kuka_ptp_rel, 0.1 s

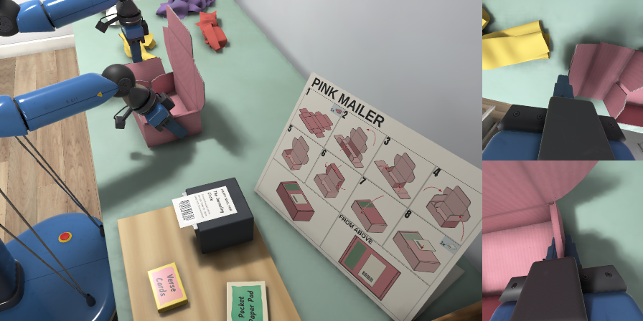R joints -18 -3 92 -10 -56 17, 525 -104 26, 56 4 -83, 7 -100 0, 13. L joints 3 7 94 -3 -102 1, 479 249 65, -1 6 -100, 8 -100 -6, 0. Torso joints 773. Base. Camera 380 -968 713, 25 69 -68, 94 -35 0

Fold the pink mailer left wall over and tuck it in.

R: GRIP(3.8)
L: PTP_REL {A1 -1.18, A2 0.13, A3 0.43, A4 0.01, A5 -0.62, A6 1.15}
